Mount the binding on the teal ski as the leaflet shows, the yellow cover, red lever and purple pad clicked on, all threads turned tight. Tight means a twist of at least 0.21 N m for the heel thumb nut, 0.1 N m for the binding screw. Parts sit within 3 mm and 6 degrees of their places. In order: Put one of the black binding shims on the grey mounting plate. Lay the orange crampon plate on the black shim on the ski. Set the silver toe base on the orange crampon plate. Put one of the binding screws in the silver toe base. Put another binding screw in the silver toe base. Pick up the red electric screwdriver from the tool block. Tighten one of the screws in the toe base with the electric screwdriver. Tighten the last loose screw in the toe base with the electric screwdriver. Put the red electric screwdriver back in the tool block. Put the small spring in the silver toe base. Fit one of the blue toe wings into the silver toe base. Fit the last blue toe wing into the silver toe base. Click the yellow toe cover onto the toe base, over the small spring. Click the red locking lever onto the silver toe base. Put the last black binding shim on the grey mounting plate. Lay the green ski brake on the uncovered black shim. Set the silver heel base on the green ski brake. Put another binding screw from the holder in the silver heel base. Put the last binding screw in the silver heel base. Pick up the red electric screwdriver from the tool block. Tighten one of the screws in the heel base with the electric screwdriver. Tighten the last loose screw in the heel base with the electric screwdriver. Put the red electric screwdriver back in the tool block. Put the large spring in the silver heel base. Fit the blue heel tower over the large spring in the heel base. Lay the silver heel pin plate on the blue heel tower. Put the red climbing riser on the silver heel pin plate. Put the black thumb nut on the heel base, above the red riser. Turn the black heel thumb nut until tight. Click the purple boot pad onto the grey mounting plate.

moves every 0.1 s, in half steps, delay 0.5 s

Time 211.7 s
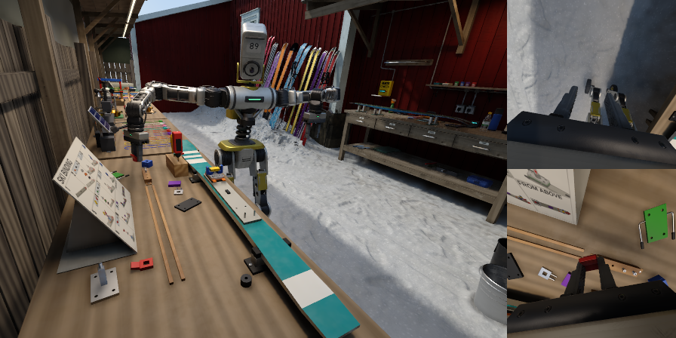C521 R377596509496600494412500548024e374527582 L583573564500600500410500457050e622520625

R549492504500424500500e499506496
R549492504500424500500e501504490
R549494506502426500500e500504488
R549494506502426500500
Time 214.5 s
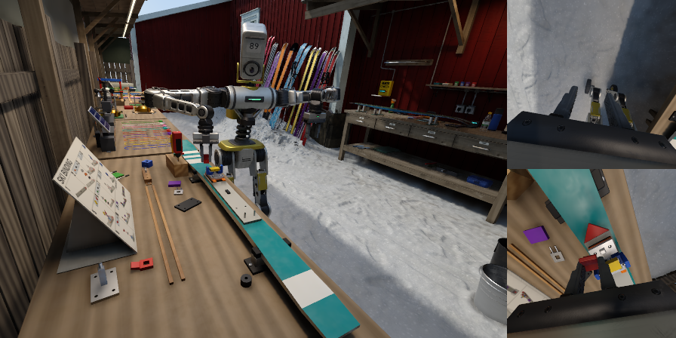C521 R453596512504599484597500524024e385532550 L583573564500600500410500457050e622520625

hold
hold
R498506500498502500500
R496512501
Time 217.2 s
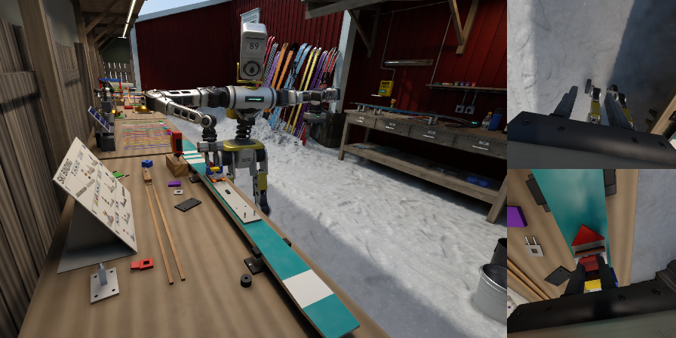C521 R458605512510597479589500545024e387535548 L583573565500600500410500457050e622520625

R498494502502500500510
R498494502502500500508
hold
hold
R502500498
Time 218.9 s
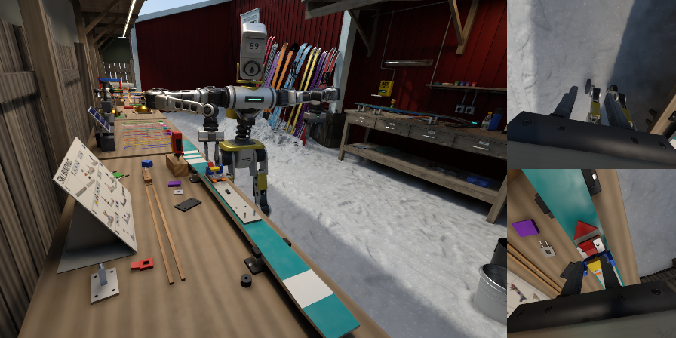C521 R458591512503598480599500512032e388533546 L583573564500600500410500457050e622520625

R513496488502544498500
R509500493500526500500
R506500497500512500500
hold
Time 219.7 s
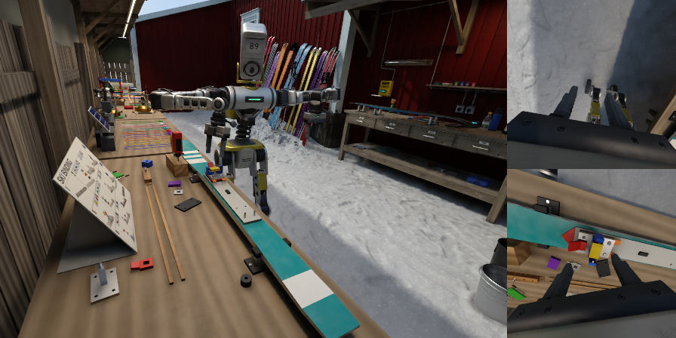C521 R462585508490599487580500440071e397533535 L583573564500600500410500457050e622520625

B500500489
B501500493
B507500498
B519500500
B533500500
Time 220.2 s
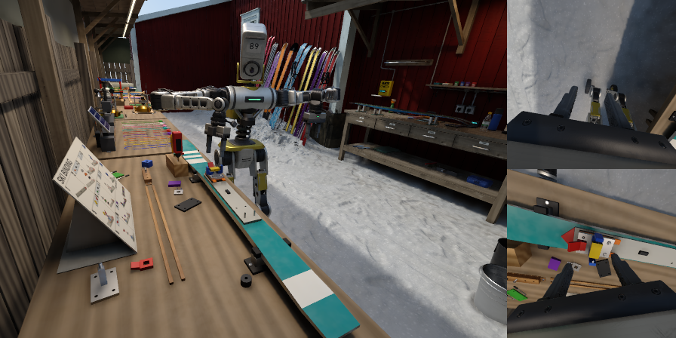C521 R461585508490599487579500439071e397533535 L583573564500600500410500457050e622520625

B545500500
B554500500
B560500499
B563500499
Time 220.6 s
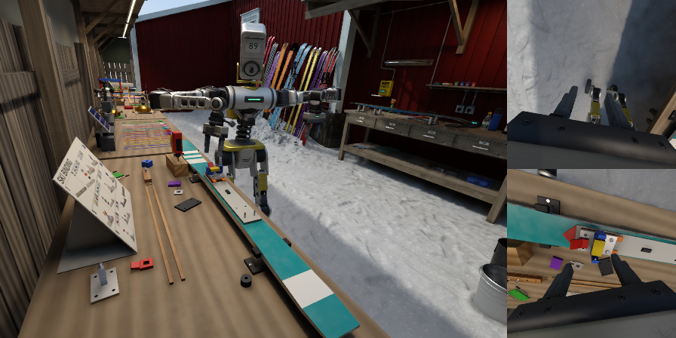C521 R460585508490599487578500438071e396533536 L582573561500600500409500459050e622520621

B563500499
B559500500
B551500500
B541500500
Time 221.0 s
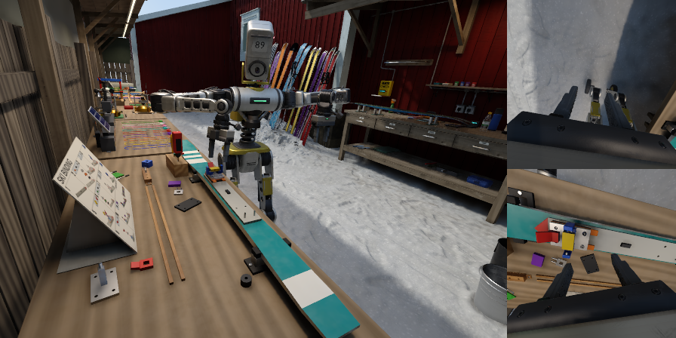C521 R469585486490599487578500438071e406533514 L592573539500600500409500459050e632520599

B529500499
B515500499
B504500496
B499500486
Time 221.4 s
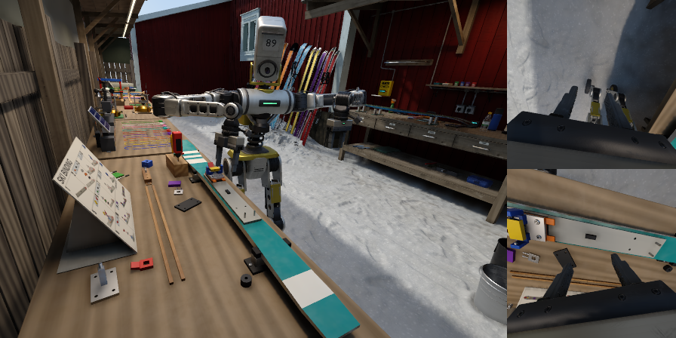C521 R480585462490599488578500438071e416533491 L602573515500600500409500459050e642520576

B499500471
R498502498 L498500496 B500500456
R496502499 B501500444
B501500434
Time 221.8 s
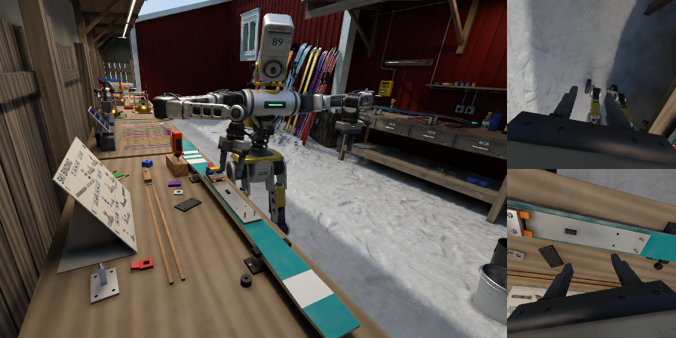C521 R483585455490599488578500438071e419533484 L605573508500600500409500460050e646520568

B500500429
B500500427
L500500500 B500500430
B500500435
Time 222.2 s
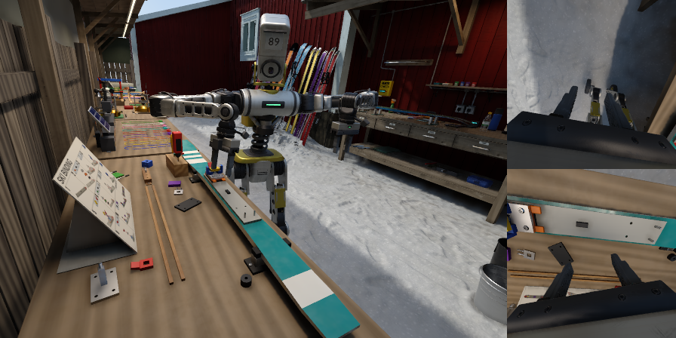C521 R468585461489599489570500429071e409533497 L596573498500600500404500471050e644520552

B500500444
B500500456
B500500471
R502500500 B500500487
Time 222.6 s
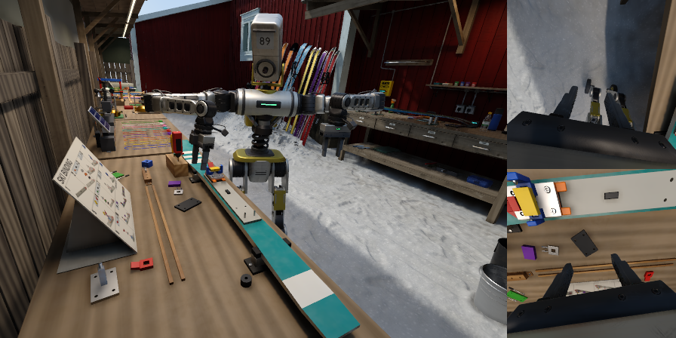C521 R448585472487599491555500417071e398533515 L581573484500600500401500489050e639520532

R504500499 L502500502
hold
L502500500
hold
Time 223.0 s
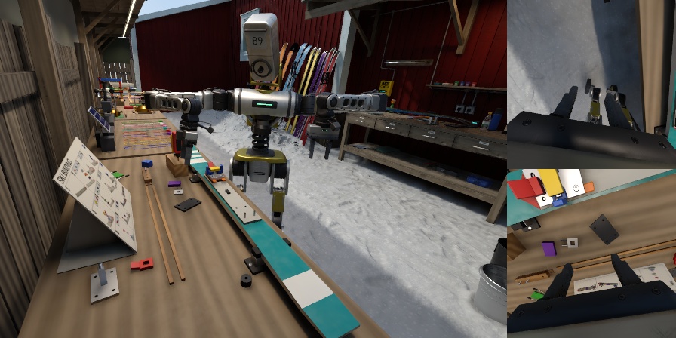C521 R433585484486599493541500409071e390533539 L566573475500600500400500506050e630520509

hold
R502500498500506500500
R501502496500514500500
R503510494500526498500
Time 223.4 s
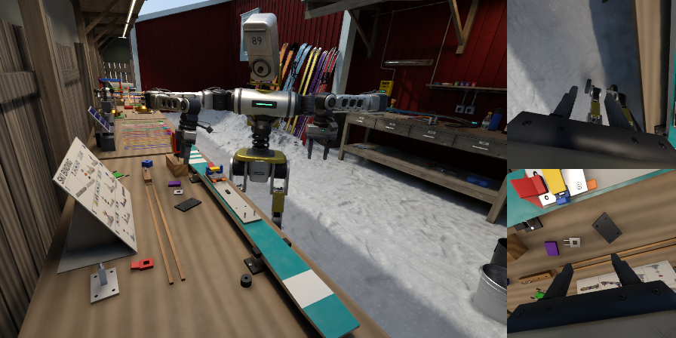C521 R433585484485599494541500409071e390533539 L566573475500600500400500506050e630520509

R503518494502536498500
R505524491501552496500
R507528489499564496500
R507530489499570496500
R507530489499572496500
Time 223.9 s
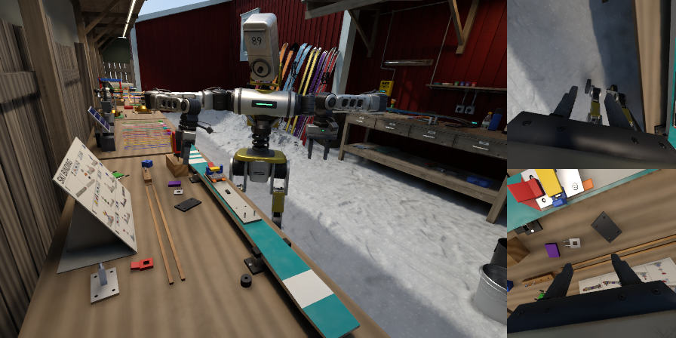C521 R434586484485599495534500406071e390533538 L566573475500600500400500506050e630520509

R507530489499574496500
R507528489498576496500
R507528489496576497500
R507528489496576497500e503508496
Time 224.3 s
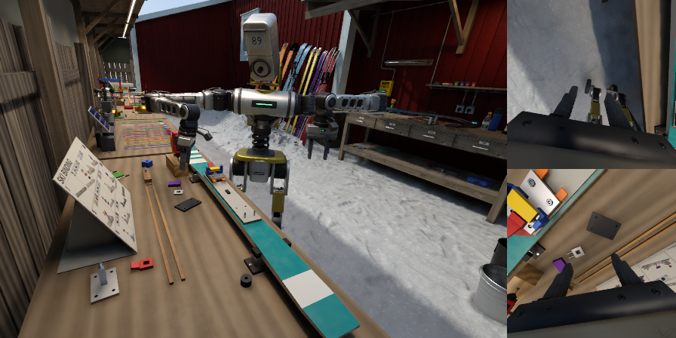C521 R435591482487599501494500400071e392535534 L566573475500600500400500506050e630520509

R507528489496574497500e503506496
R506528487496574497500e503508496
R506528487496576499500e503510496
R506528487496576499500
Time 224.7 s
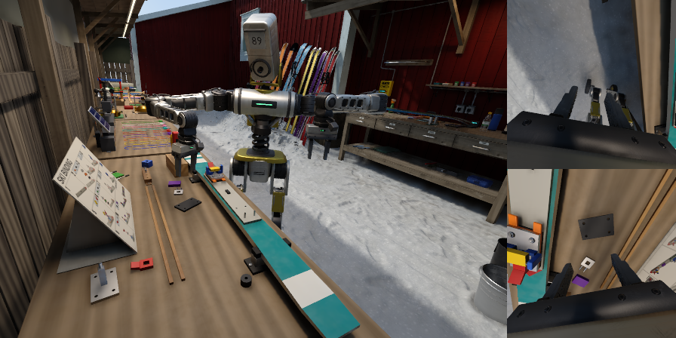C521 R436598479493600506437500422071e393539531 L566573475500600500400500506050e630520509

R506530487496576499500
R506530485494574501500
R506530485494572501500
R504528485496568501500
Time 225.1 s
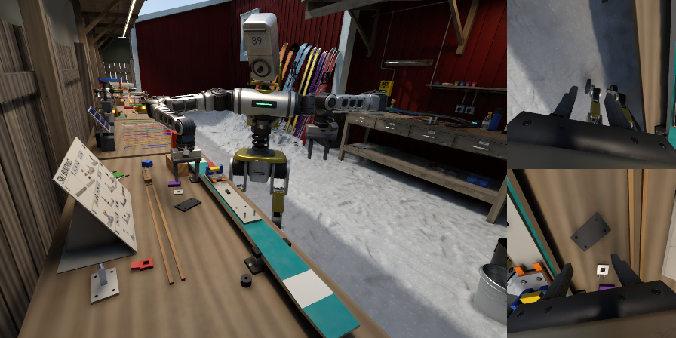C521 R437603477498600506408500461071e394540530 L566573475500600500400500506050e630520509

R504526487496558501500
R505522489496546501500
R503514492498532502500
R501508494500518502500
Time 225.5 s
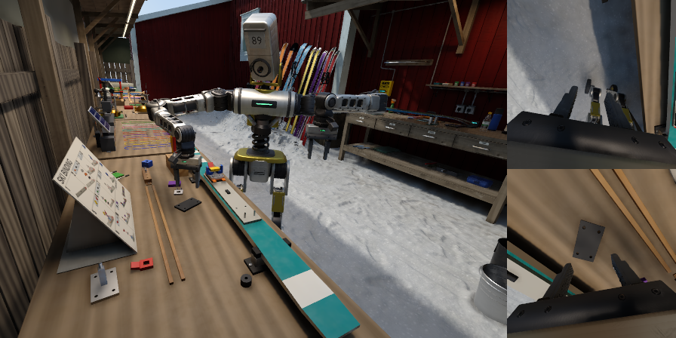C521 R439610474500600503401500515071e395543529 L566573475500600500400500506050e630520509

R501504496500508500500
hold
hold
hold
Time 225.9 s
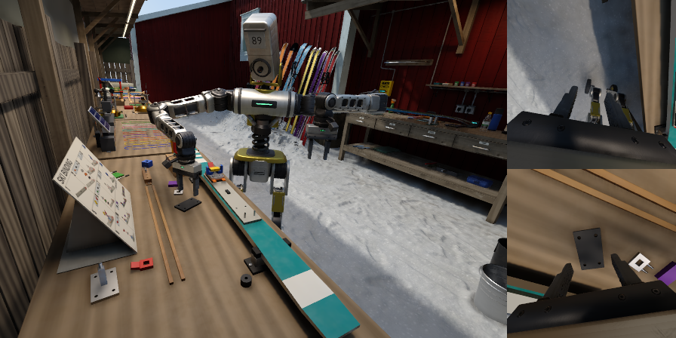C521 R440615471500600500416500554071e397546527 L566573475500600500400500506050e630520509

R498510500
R498524498500498500500
R500542498
R500552498
R500546500e507512493
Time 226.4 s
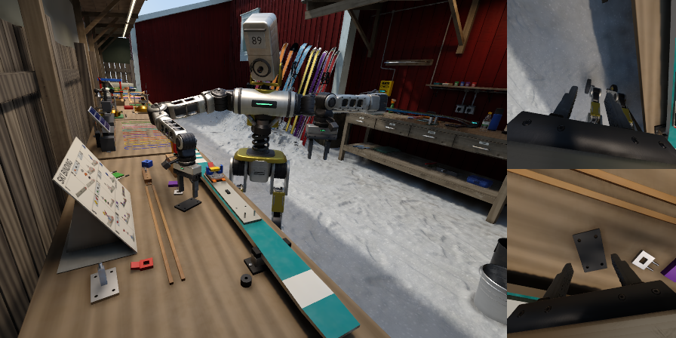C521 R440616471500600500418500557071e397547527 L566573475500600500400500506050e630520509

R500532500
R500516500
hold
hold
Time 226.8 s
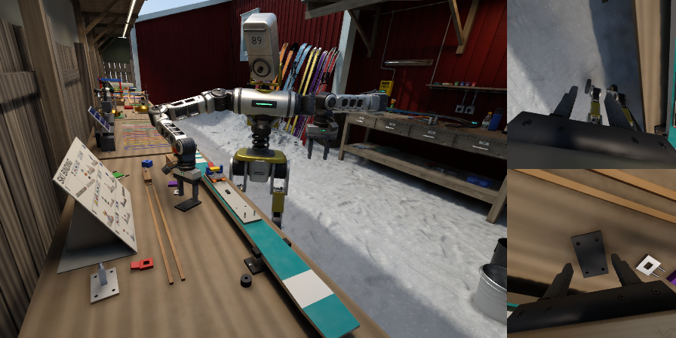C521 R440622470500600500417500557071e398549526 L566573475500600500400500506050e630520509

R500500500500500500460
R500500500500500500460
R500500500500500500460
R500500500500500500490
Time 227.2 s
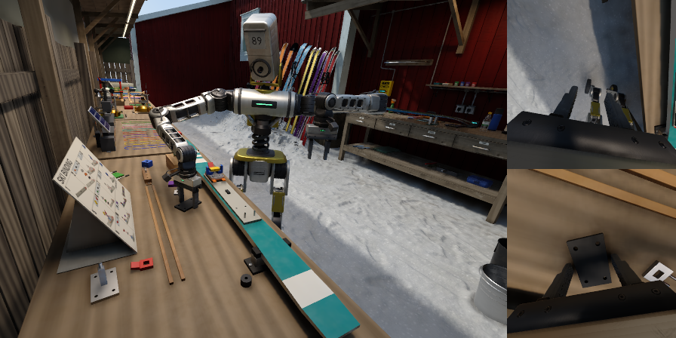C521 R440628470500600500417500556071e399551525 L566573475500600500400500506050e630520509

R500500500500500500490
R500500500500500500490
hold
hold
hold
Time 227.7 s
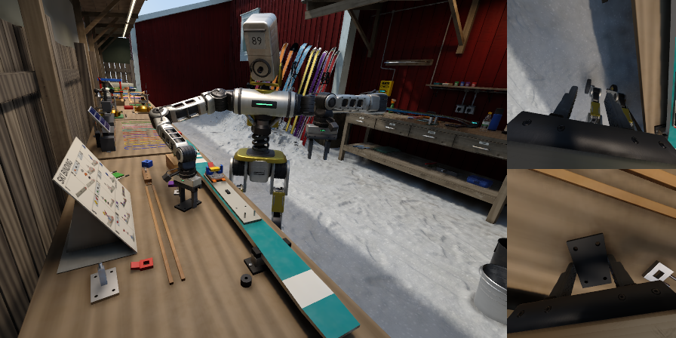C521 R440628470500600500417500556057e399551525 L566573475500600500400500506050e630520509

hold
R500494500
R500482498500498500500
R507456495500488500500
R521434489500476500500
R547420474500464500500
R573420458500454500500
R592432448500446500500
R602446443500442500500
R607460440500442500500
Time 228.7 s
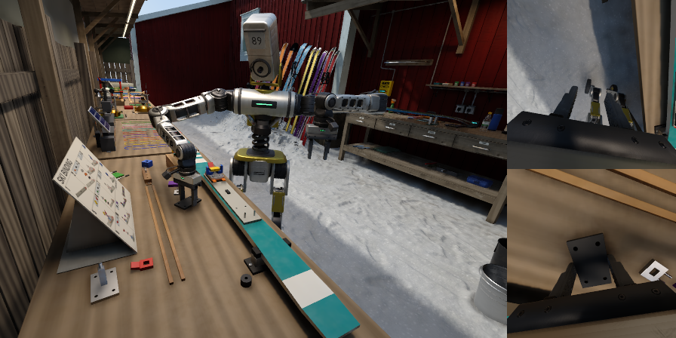C521 R441622470500600500414500551057e398548525 L566573475500600500400500506050e630520509

R611472437500444500500
R611482437500444500500
R607490438498448500500
R594500448498458500500
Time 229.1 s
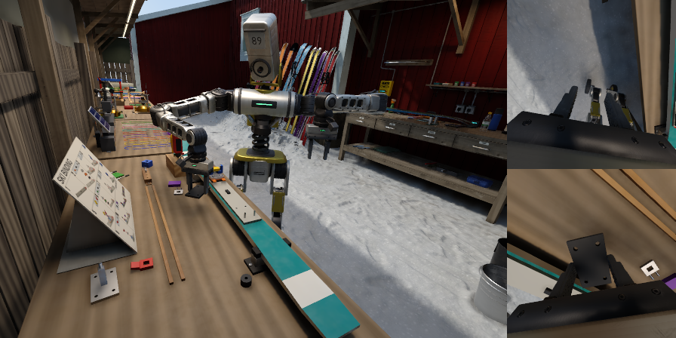C521 R457606460500600500402500518057e409546510 L566573475500600500400500506050e630520509

R577506456498468500500
R550512469498478498500
R528512482500488498500
R511510493
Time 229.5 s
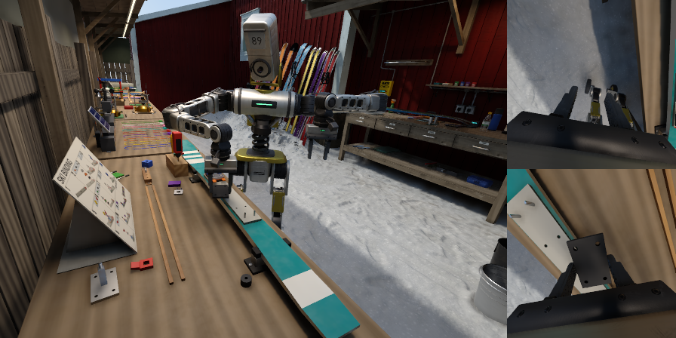C521 R477601449500600501402500481057e425544498 L566573475500600500400500506050e630520509

R504504498500498500500
hold
hold
R505500489
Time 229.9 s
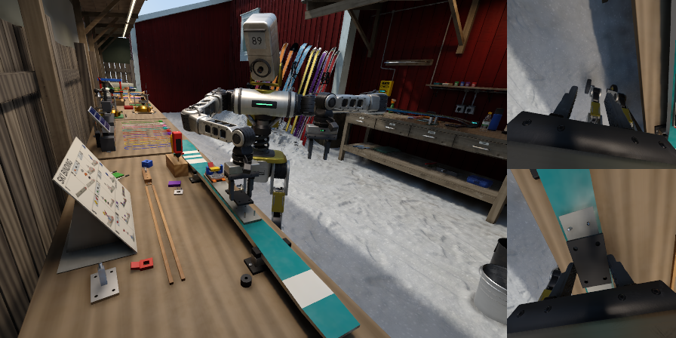C521 R494602439500600500410500457057e444544490 L567573475500600500400500506050e630520509

R511504478
R513510478
R508516485500500502500
R503520492
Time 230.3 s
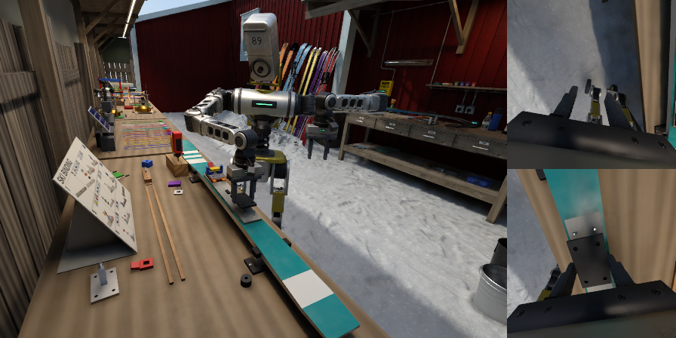C521 R496603438500600501411500455057e446544490 L566573475500600500400500506050e630520509

R501522496
R500526498
R500526500
R502516500
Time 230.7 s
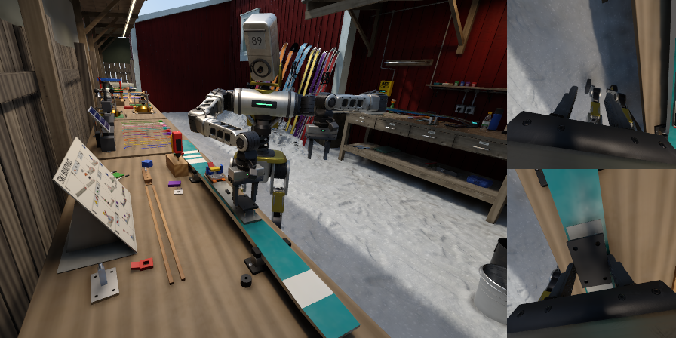C521 R497604435500600501411500455057e451544489 L566573475500600500400500506050e630520509

hold
hold
hold
R498500500500500500510
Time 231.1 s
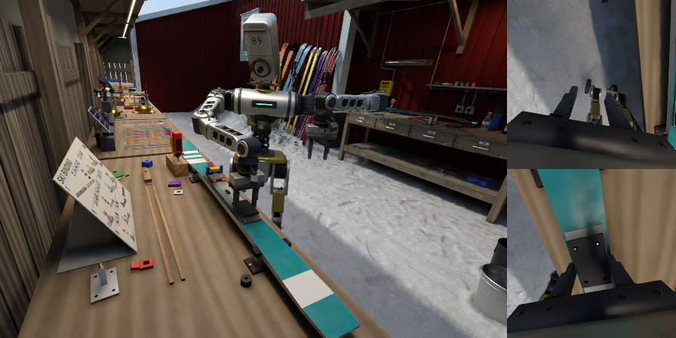C521 R498610434499600501411500455057e454547489 L566573475500600500400500506050e630520509

R498500500500500500508
hold
hold
R502496500
R502488500
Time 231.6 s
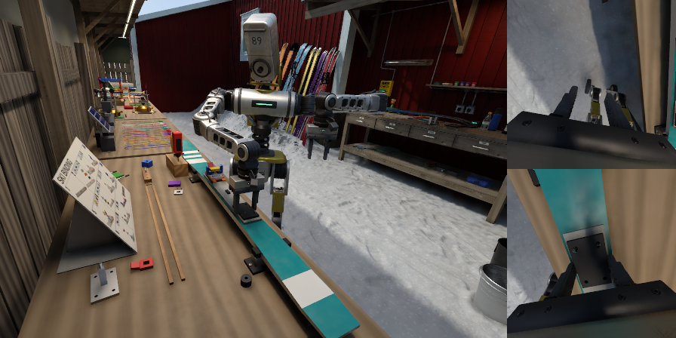C521 R498611433499600501411500455057e454547489 L566573475500600500400500506050e630520509

R487470508500506500500
R461450523500518500500
R430446539500530500500
R404460555500538500500
R387478565500544500540
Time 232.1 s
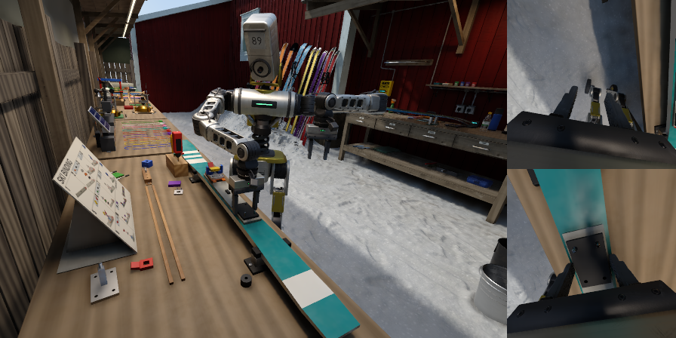C521 R498610433499600501411500455065e454547489 L566573475500600500400500506050e630520509

R382490570502546500540
R382498570502548500527e386494571
R384504569502550500500e395492580
R384506569502550500500
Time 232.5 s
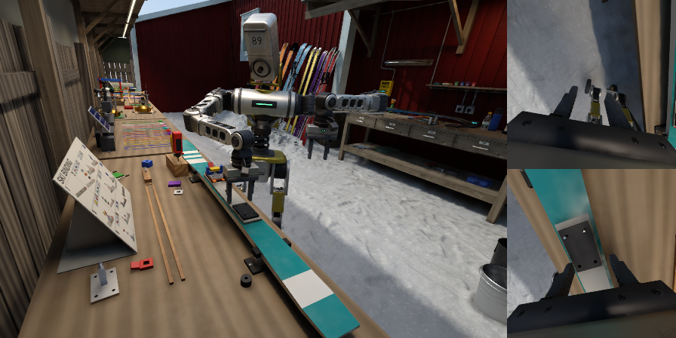C521 R488601439499600500405499469065e435543493 L566573475500600500400500506050e630520509

R384510567502550500500
R386512567500552500500
R386510567500554500500
R386512567500554500500
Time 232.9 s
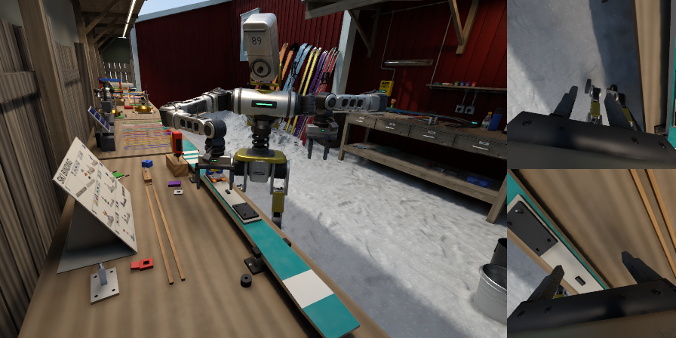C521 R466599452500600500400500498107e416543503 L566573475500600500400500506050e630520509

R385514565502552500500
R387514565502552500500
R387514565500554500500
R387516565500554502500
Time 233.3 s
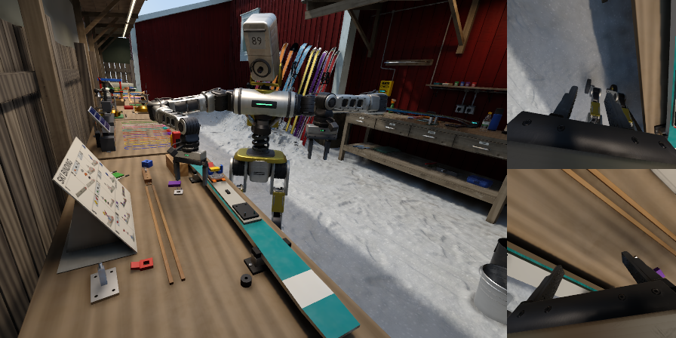C521 R442600467500600500407500535107e397541524 L566573475500600500400500506050e630520509

R387516565500554502500
R387516565500552500500
R385516565500552500500
R386518567500552500500
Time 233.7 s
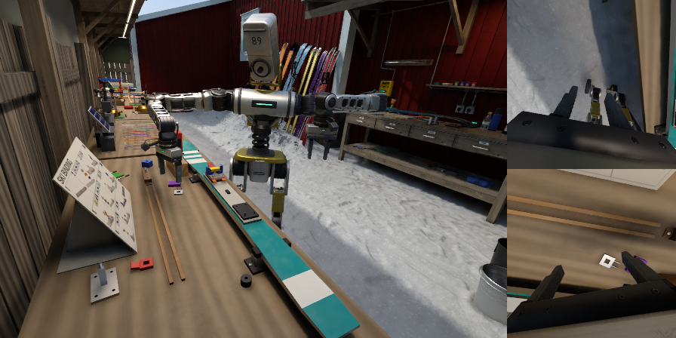C521 R414603483501600500431500573107e387536552 L566573475500600500400500506050e630520509

R388518567500550500500e504484544
R387518565500550500500e504492532
R385518565500548502500e503498520
R386518567502546502500
